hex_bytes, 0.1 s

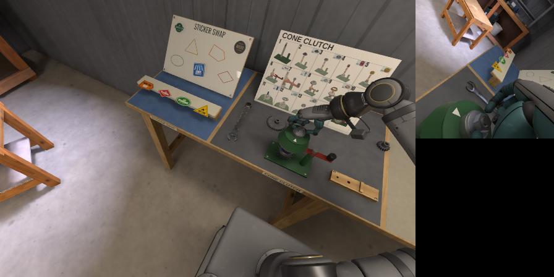R 291 468 342, 0 100 0, -88 0 48, 18, tips 14 18 91, 14 60 91, 5 36 62. Base. Camera 1460, 0 83 55, 100 0 0

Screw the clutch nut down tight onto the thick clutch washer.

80A80C80580F801626C72800800800800800800800800800800800800
